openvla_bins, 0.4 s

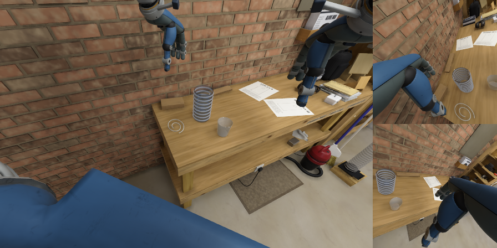R 386 -133 498, 0 72 69, 38 -64 67, 154, tips 26 -17 196, 37 167 199, 7 168 200, -22 168 194. L -58 -314 709, 1 72 69, -39 64 -66, 129, tips 27 2 198, 37 -151 200, 7 -154 200, -22 -155 194. Camera 673, 0 -72 -69

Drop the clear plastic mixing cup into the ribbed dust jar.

129 128 128 128 128 128 255 128 128 128 128 128 128 128 128 128 128 128 128 197 161 121 126 139 135 199 128 124 128 128 131 128 128 130 128 128 131 128
